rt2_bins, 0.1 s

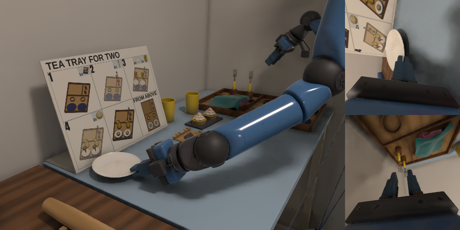R 467 -242 202, 64 -4 -77, 7 100 0, 26. L 433 568 23, 86 21 -47, -46 -11 -88, 3. Base. Camera -87 1016 411, 63 -70 -33, -74 -67 0

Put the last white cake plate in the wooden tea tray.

0 128 128 128 128 128 128 184 128 128 132 128 128 128 255 128 128 128
